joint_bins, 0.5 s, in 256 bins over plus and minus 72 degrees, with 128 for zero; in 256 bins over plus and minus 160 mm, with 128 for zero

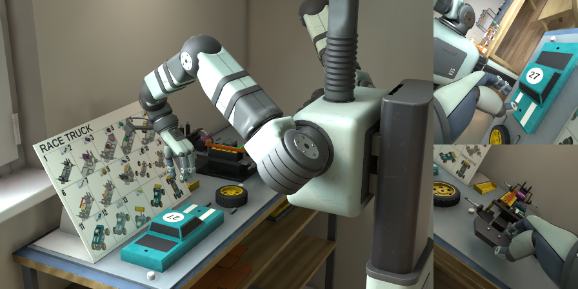R joints 141 23 -60 137 -63 4 -52, 336 -349 84, 1 30 -95, 100 -1 1, 13, tips 13 21 104, 13 56 105, 6 37 53, -9 36 47. L joints 132 -12 17 78 -22 -89 -151, 433 52 150, 0 -1 -100, 97 -24 1, 24, tips 13 -21 104, 20 -57 106, 5 -57 106, -9 -34 55. Torso joints 677. Base. Camera -377 1283 772, 46 -82 -35, -87 -49 -1

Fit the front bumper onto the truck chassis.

128 128 128 128 128 128 128 51 126 110 133 126 145 133 128 128 128 128 128 128 128 128 128 128 128 128 128 75 128 128 128 128 128 128 128 128 128 128 128 128 128 128 128 128
